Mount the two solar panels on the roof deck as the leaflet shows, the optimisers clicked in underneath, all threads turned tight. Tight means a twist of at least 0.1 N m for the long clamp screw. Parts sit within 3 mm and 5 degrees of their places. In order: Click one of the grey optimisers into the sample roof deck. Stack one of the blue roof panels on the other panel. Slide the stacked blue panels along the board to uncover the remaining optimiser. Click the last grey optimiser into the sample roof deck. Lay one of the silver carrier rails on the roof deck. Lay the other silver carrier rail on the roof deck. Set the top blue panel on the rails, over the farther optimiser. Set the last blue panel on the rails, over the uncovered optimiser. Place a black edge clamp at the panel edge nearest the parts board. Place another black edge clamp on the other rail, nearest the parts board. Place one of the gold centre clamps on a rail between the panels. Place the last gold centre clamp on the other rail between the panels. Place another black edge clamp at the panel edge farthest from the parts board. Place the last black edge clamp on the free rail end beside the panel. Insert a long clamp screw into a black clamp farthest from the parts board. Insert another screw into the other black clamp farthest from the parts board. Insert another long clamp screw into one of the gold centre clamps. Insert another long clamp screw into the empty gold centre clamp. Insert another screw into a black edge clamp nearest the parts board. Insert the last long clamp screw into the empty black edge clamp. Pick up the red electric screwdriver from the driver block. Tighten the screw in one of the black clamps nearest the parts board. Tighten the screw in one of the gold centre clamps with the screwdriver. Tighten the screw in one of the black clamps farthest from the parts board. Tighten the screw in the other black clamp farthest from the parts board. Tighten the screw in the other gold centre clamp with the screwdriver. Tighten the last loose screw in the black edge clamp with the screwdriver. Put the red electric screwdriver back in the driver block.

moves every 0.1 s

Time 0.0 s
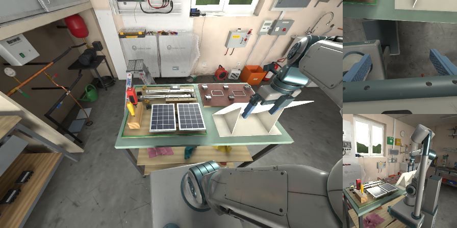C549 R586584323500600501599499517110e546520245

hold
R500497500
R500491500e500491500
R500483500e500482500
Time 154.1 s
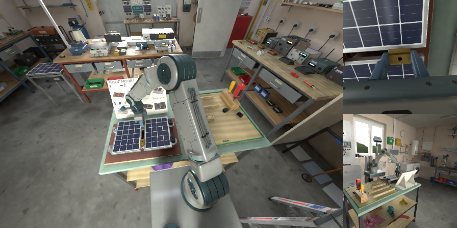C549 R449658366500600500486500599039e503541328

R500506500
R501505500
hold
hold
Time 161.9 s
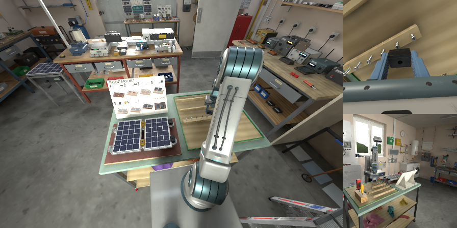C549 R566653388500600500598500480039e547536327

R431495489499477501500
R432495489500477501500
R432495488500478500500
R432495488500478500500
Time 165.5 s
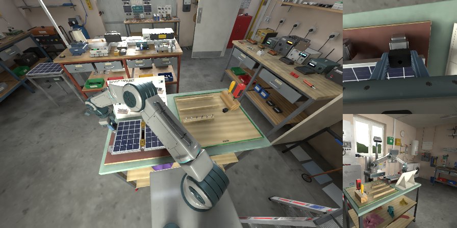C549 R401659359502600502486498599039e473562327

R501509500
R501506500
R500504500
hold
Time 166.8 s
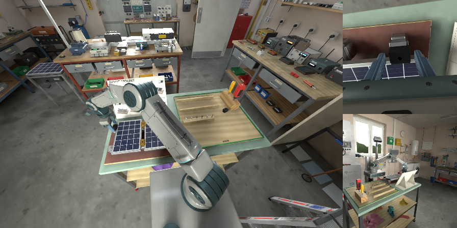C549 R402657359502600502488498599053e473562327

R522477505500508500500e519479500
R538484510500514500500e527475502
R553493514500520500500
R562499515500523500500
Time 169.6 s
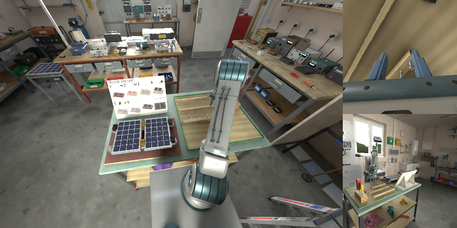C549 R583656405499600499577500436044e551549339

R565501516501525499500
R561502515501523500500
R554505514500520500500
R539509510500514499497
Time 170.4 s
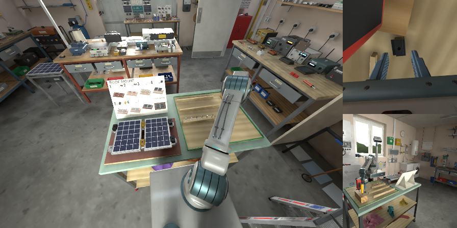C549 R614662413500600500545500411041e567569347

hold
hold
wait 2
R500507500
R500515500500500500497
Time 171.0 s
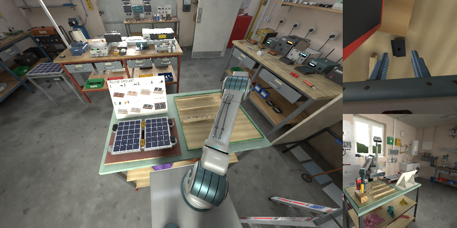C549 R614663413500600500545500411041e567570348

R500519499
R500518499
R500516500
R500513500
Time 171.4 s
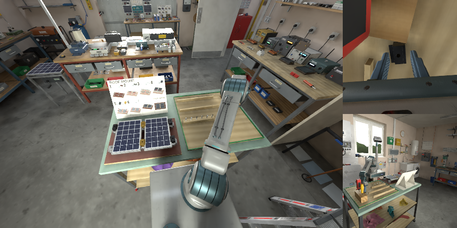C549 R614671413500600500545500411038e568573349

R500508500
R499504500500499500497
hold
R500500500
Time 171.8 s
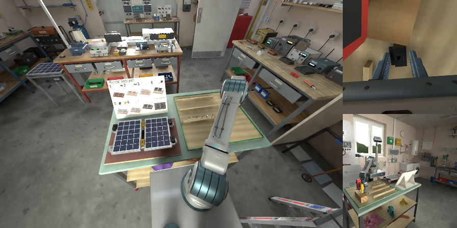C549 R614673413500600500546500411035e568575349

R500500500500500500465
hold
hold
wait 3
R499488499
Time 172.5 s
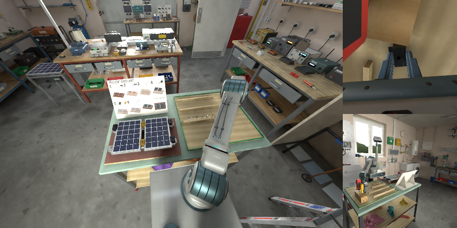C549 R614673413500600500546500411022e568575349

R498476499500499500500
R492467497500496500500
R485467493500491500500
R471472487500483500500
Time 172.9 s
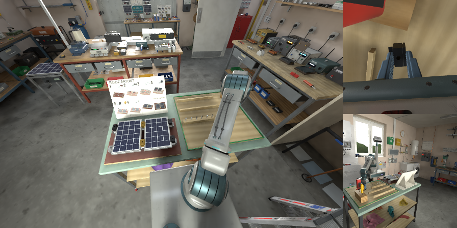C549 R611661412500600500551500414022e565565346

R458478482499475501500
R447485477499468501500
R440491475500463500500
R437494473500462500500
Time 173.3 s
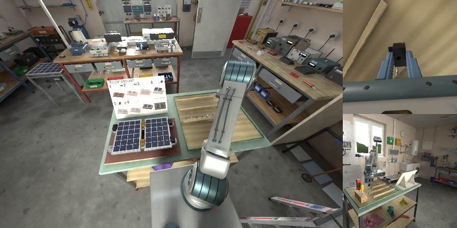C549 R590654403500600501583500445022e555548337

R436494472499462500500
R436495473499462501500
R436495473499461501500
R437494473500461501500
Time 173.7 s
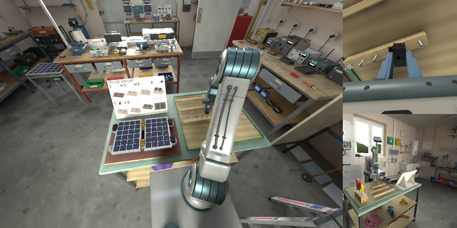C549 R566652393500600500600500492022e546536327

R437494473500462501500
R437494473500462500500
R437494473499462500500
R437494473499462500500
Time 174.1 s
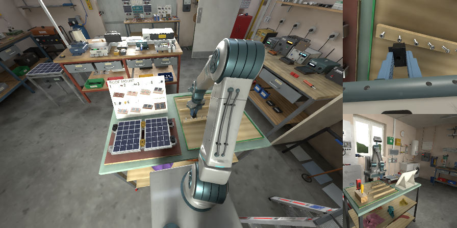C549 R535650379500600500585500553022e537528317

R437495474500462501500
R436495474500462501500
R437494473499462500500
R437494473499462500500
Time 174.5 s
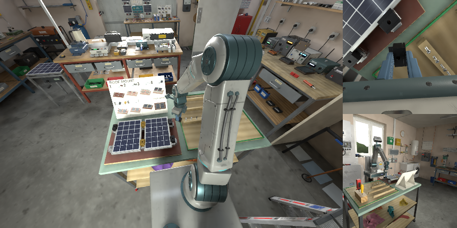C549 R508647368501600500542500591022e530525311

R437495473500461501500
R437495474500461501500e487500499
R436494474499462501500
R436494474499462501500
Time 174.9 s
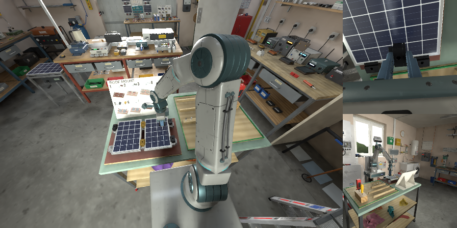C549 R481645356500600500486500599022e523525310

R436495474500462501500
R437495473500462500500
R437494473500462500500
R437494474500462501500
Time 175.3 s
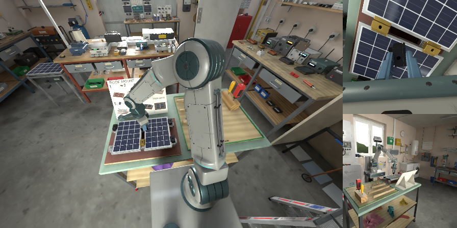C549 R454643345501600500435500576022e514528314

R437495474500462501500
R437495474500462500500
R436495474500462500500
R438496474499463501500
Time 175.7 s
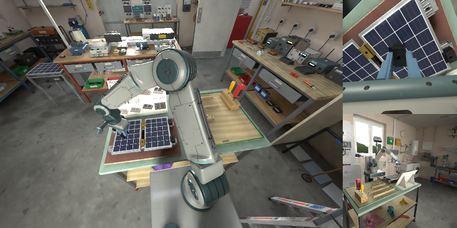C549 R426640333501600500404501529022e500536320

R443500476499465501500
R457509482500474501500
R472519488500483500500
R487523494500492500500
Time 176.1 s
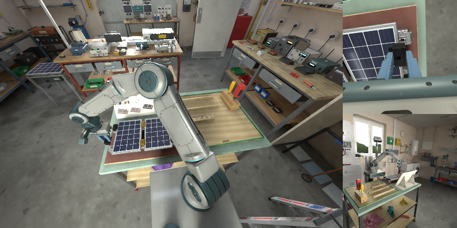C549 R409643325500600500400500491022e487547324

R496521498500497501500
R500513500
hold
hold
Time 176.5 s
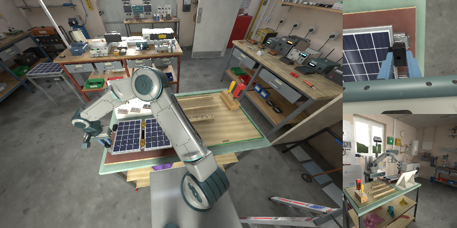C549 R406650324500600500401500486022e484550325

hold
R500507500
R500515499500499500500
R500517499
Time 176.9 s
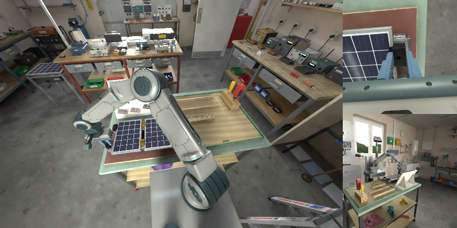C549 R406653324500600500401500486022e483551326

R500514499
R501511500
R500509500
R500506500
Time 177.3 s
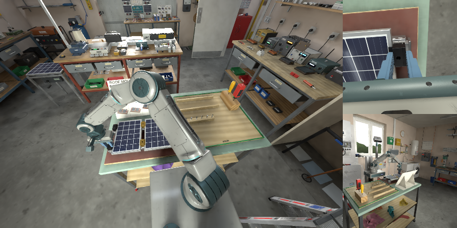C549 R406659324500600500401500485022e481553327

R501504500
R501502500
hold
hold
R500501500500500500514
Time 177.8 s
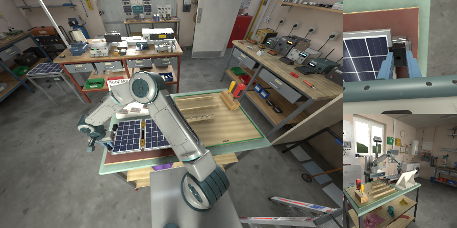C549 R406659324500600500401500485022e481554327

hold
hold
hold
R501494500
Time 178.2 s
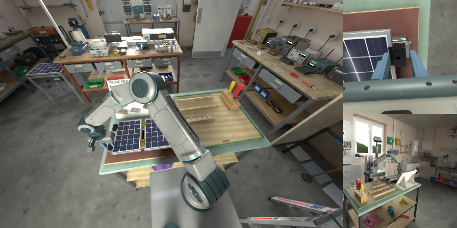C549 R406659324500600500401500485036e481554327

R502484501
R509477504500501500500
R520477510
R535483517500502500500
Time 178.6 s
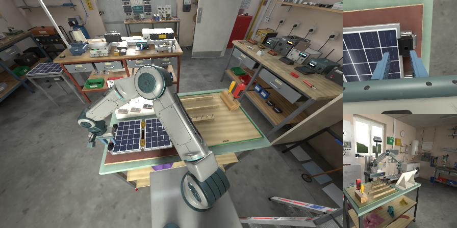C549 R412651327500600500401500486036e486549326

R549493524500503500500
R558499527500503500500
R561501528500503500500
R561501529500504499500
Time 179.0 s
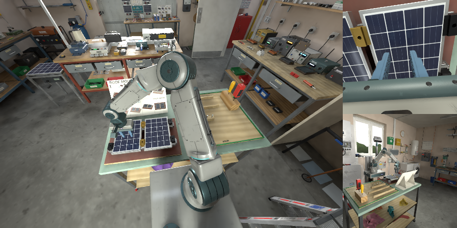C549 R436650339499600500400499491036e504540327

R561502529500504499500
R561502529499503500497e543490500
R561501528499503500500e542492499
R561501529500504500500e539493497
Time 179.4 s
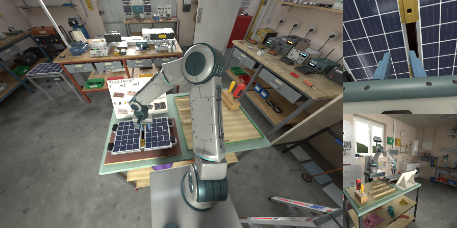C549 R462651351500600500400500497033e522535326

R560501529500504499500e537495495
R560502528500503499500e536497495
R560502528500503500500
R560501529500503500500
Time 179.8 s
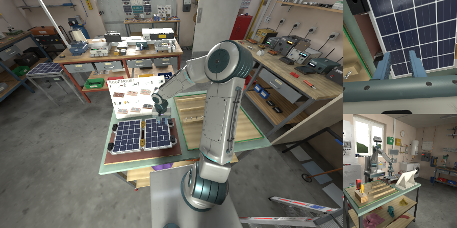C549 R488651364500600500400500502033e538533324

R560501529500504500500
R560502529500504500497
R560502529500504500500
R557503527500503499500
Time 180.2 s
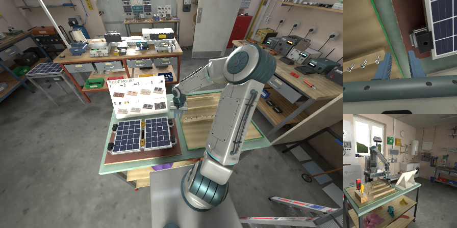C549 R514652376499600500400500507030e552535323

R550504524500503499500
R536508517
R520514509
R507513504
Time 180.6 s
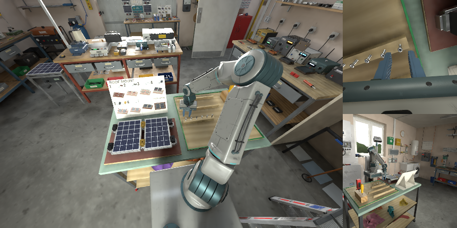C549 R527656382500600499400500509030e560539325

R500507501
hold
hold
hold
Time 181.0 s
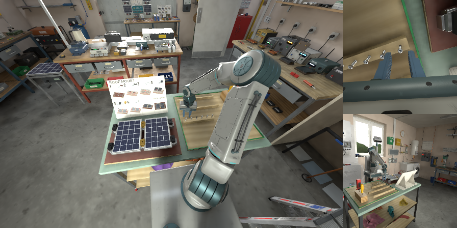C549 R527657382500600500400500509030e560540326

R500508499
R500515499500500500494
R500517499
R499515499
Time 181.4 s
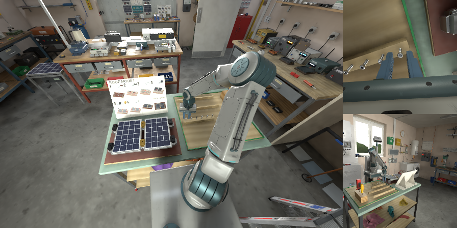C549 R527663382500600500400500509024e560542329

R500509499
R500504500
hold
hold
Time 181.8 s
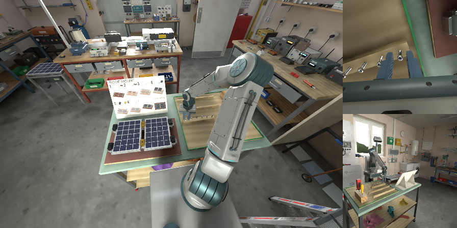C549 R527665382500600500400500509024e560543330

R500500500501500500476
hold
R500500500500500500500
hold
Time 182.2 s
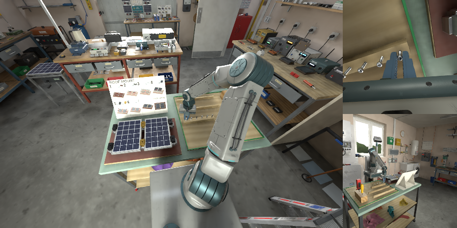C549 R527665382500600500400500509010e560543330

hold
hold
R500487500
R500473500
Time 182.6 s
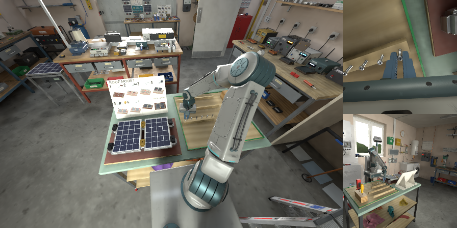C549 R527661382500600500400500509009e560542329

R500460499
R499454499
R491457499
R480467497
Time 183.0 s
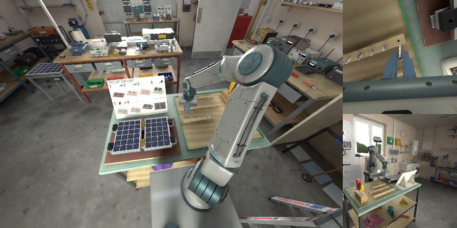C549 R524644382500600500400500509009e558534319

R459482493
R441494490
R432500488
R431501487
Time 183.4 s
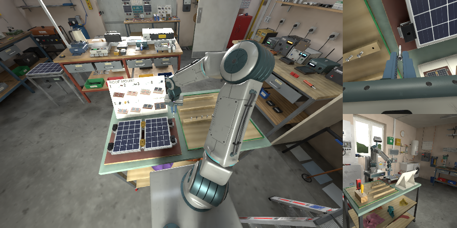C549 R503641378501600500400501509009e548532321

R432501487
R432501488
R431501488
R431501488
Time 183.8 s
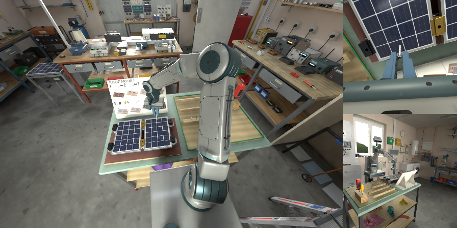C549 R470641372500600500400500509009e533535327

R431501487
R431501487
R432501488
R432500488
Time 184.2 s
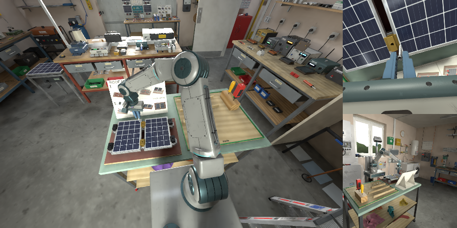C549 R441642366500600499400500509009e515542333

R431500488
R432501488501500500500
R436501488
R443500489
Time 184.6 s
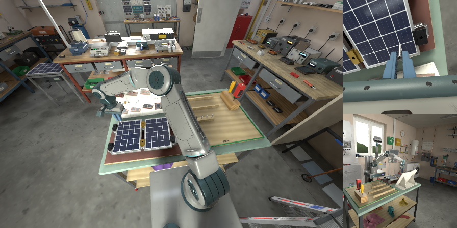C549 R413642361501600500400501509009e494552335

R457500492
R471501495
R486500497
hold
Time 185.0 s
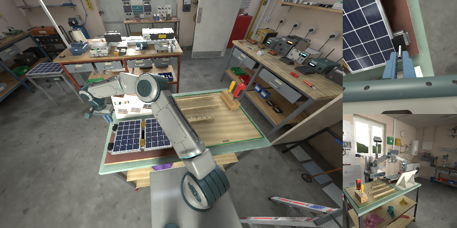C549 R402642359500600500400500509009e483559333

hold
R500500501
hold
R500500500
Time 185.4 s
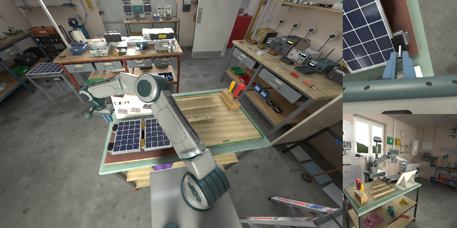C549 R402642359500600500400500509009e483559333

R501500500
R502505500
R502510500499500499500
R501510501
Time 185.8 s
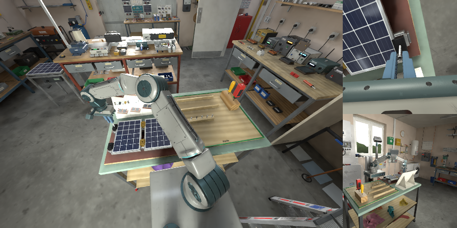C549 R402645359501600499400501509009e482560334

R500508501
R500511500
R500515499
R500518500
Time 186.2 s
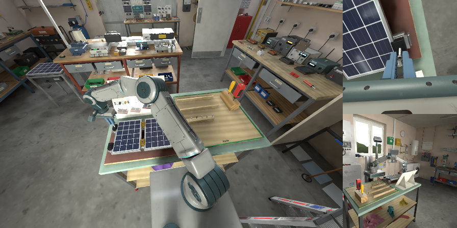C549 R402650359501600499400501509009e482563335

R500518500
R501517500
R501515500
R500511500
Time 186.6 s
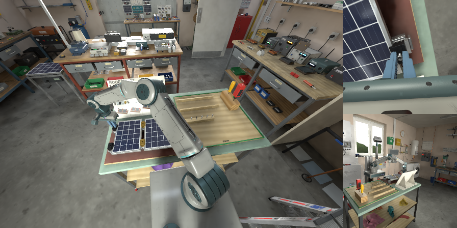C549 R402657359501600499400501509009e480566336

R500506500
R500502500
R500502500
hold
hold
R500500500
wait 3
R500500500500500500514
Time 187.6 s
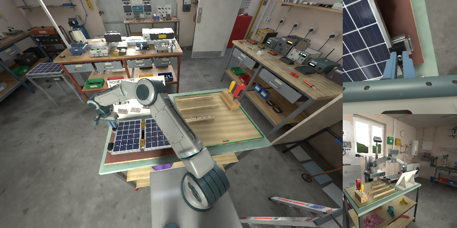C549 R402658359501600499400501509009e480566336

hold
hold
hold
R501497500
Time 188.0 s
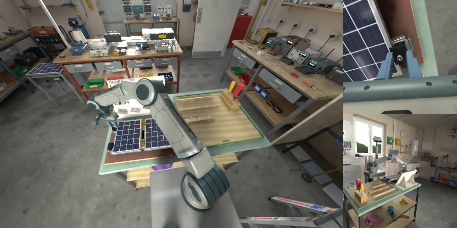C549 R402658359501600499400501509023e480566336

R502488500
R508480501
R521477504
R537482507
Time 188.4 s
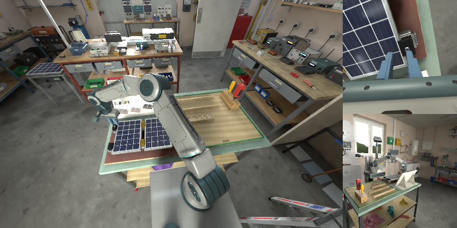C549 R408650360501600500400501509023e485561336

R553491510
R563499511
R568502512
R568502512
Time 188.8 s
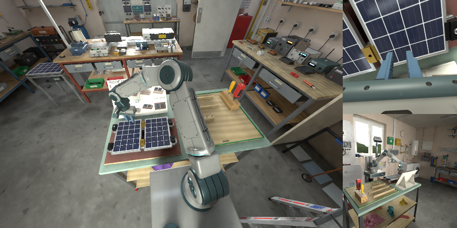C549 R435649365501600500400501509023e503549336

R568502512
R567502512500500500503
R567502512
R567501511
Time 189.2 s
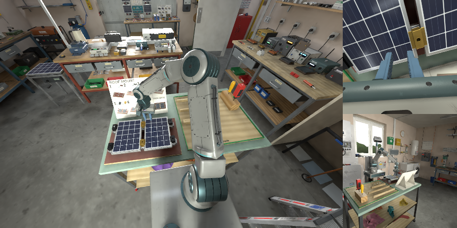C549 R464650370500600500400500509026e522541333

R567501512
R567502512
R567503512
R567502512
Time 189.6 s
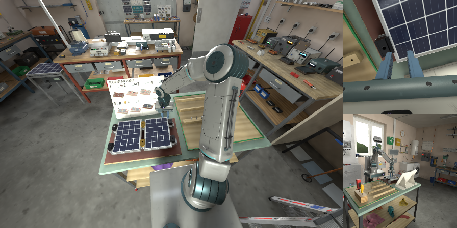C549 R492651376501600500400501509026e538536329

R567502512e539498490
R567502512500500501503e539500490
R567502512e536502489
R564502511
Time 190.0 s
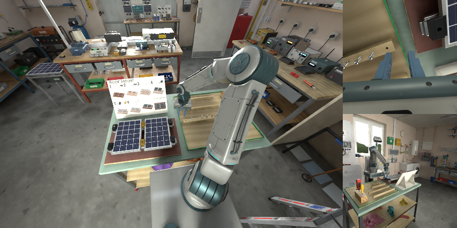C549 R521652381499600500400499509029e554536324

R557504510
R545508508
R526514505
R510514502
